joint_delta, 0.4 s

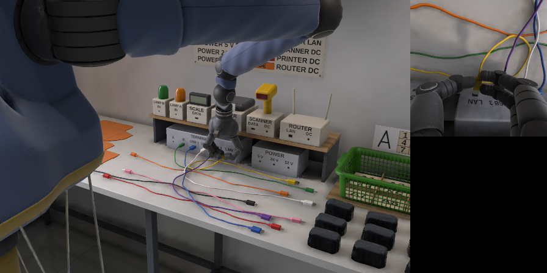R joints 93 39 -119 101 -55 -9 60, 790 -218 39, 16 6 -99, 0 100 7, 6, tips 0 -17 159, 15 11 160, -15 13 160. Torso joints 779. Base. Camera -550 -763 662, 85 39 -35, 42 -91 0

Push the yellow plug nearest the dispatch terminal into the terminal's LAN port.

R496498501491506493492494t500514491i500490495m500487493
